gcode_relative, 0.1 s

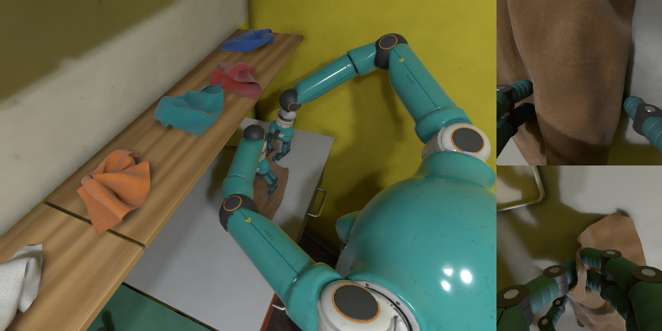R 546 -201 904, 18 15 -97, -98 -10 -19, 0, tips 0 -8 146, 12 9 147, -12 9 148. L 530 -96 843, 1 -4 -100, 99 14 0, 81, tips 0 50 146, 12 -48 147, -12 -49 147. Base. Camera 50 418 1659, 50 -49 -71, -75 -66 -7

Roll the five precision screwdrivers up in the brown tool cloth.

T1 G91 G1 X0.0 Y0.0 Z0.0 A0.1 B-0.1 C0.0 S0.0
T2 G91 G1 X0.2 Y0.0 Z-0.5 A0.0 B0.0 C0.0 S82.0
